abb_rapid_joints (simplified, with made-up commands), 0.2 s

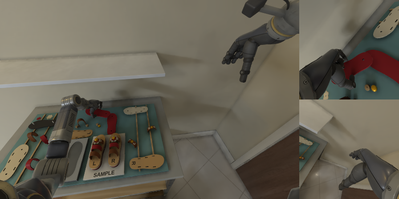R joints 47 99 -36 90 72 -115 34, 484 -256 481, 0 0 -100, 100 0 0, 96, tips 15 -12 123, 21 106 124, 4 106 125, -13 107 122, -28 104 102. L joints 43 45 -34 61 37 -65 -22, 622 382 59, 0 0 -100, -99 13 0, 33, tips 16 -13 110, 16 -79 109, 6 -45 66, -10 -42 59, -22 -41 53. Torso joints 602. Base. Camera 117 4 668, 73 4 -68, 5 -100 0
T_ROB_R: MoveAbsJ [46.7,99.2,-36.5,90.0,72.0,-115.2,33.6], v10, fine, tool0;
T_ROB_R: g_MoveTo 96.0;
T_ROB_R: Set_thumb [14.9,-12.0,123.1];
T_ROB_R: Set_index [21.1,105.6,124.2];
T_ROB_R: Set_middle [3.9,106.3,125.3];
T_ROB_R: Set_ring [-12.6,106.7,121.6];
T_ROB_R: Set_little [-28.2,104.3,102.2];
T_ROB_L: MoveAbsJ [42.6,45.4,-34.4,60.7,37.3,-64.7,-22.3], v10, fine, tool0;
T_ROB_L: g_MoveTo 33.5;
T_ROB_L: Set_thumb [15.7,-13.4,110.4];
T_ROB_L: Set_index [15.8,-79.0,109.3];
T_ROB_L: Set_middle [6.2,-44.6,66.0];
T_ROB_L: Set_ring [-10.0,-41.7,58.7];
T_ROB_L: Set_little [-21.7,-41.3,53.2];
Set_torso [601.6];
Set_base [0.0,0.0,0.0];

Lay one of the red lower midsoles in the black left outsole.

T_ROB_L: MoveAbsJ [44.5,45.0,-34.4,63.7,43.4,-70.0,-31.7], v150, fine, tool0;
T_ROB_L: g_MoveTo 18.1;
T_ROB_L: Set_thumb [15.7,-24.4,108.4];
T_ROB_L: Set_index [16.9,-69.0,106.3];
T_ROB_L: Set_middle [6.2,-44.6,64.0];
T_ROB_L: Set_ring [-10.0,-42.7,56.7];
T_ROB_L: Set_little [-21.7,-41.3,51.2];
Set_base [0.0,-0.1,0.0];
